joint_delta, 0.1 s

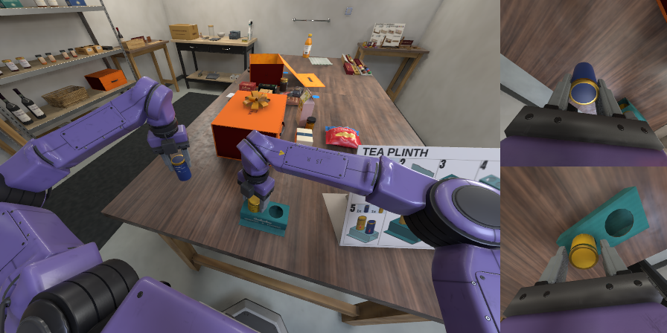R joints 106 -1 85 85 74 104 72, 408 118 71, 0 0 -100, -34 -94 0, 57. L joints 135 82 66 116 54 135 24, 406 373 152, 0 0 -100, 64 -77 0, 43. Torso joints 705. Base. Camera 127 29 523, 66 25 -71, 35 -94 0

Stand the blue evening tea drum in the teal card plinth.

R542508522493521540471518 L485448523518560466565490 B500500500
